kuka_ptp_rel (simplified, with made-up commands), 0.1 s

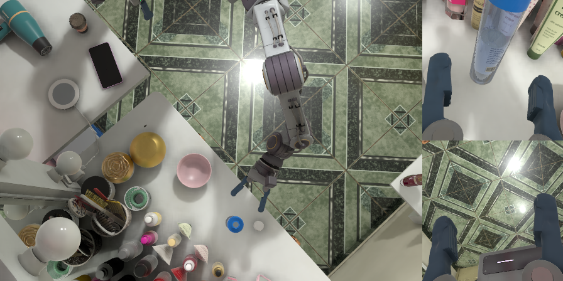R joints 161 -13 59 77 53 -77 7, 308 45 321, 0 0 -100, 0 -100 0, 72. L joints 134 46 -50 92 -56 32 -38, 398 602 113, 88 32 -34, 34 -94 0, 72. Torso joints 412. Base. Camera 496 557 1378, -10 -12 -99, -77 64 0

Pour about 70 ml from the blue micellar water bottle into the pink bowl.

; hold
